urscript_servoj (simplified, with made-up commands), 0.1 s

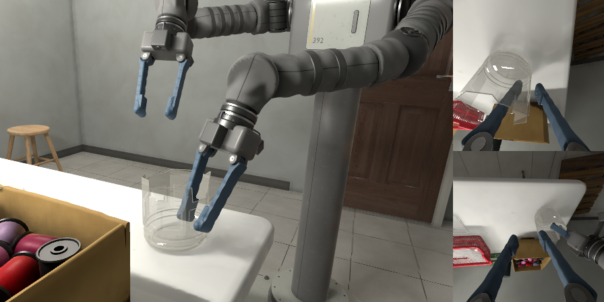R joints 77 32 -77 82 91 -81 48, 707 -128 949, 42 21 -88, -44 90 0, 48. L joints 67 4 -72 41 68 -68 48, 781 53 803, 46 -8 -88, 18 98 0, 29. Camera 1136 369 1052, -78 -57 -27, -60 80 5
right: servoj([1.3454, 0.5564, -1.3435, 1.4359, 1.5815, -1.4204, 0.8322])
right: rq_move(157)
left: servoj([1.1676, 0.0742, -1.2641, 0.7186, 1.1883, -1.1801, 0.8397])
left: rq_move(195)

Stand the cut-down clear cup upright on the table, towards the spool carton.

left: rq_move(152)
